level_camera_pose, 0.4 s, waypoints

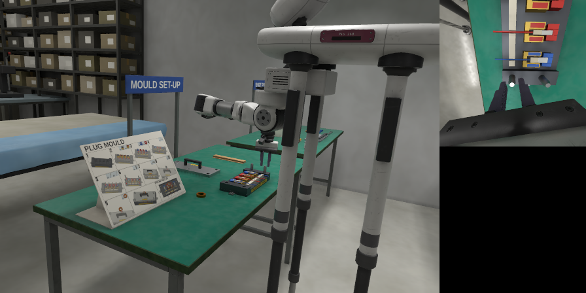R 260 436 1576, 0 100 0, -97 0 25, 25. Base. Camera 523, 1 22 98, 100 -6 0
R565609644500600500403500525025 B500500500

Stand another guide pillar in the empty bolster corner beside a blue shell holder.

R548594645499600496408500538040
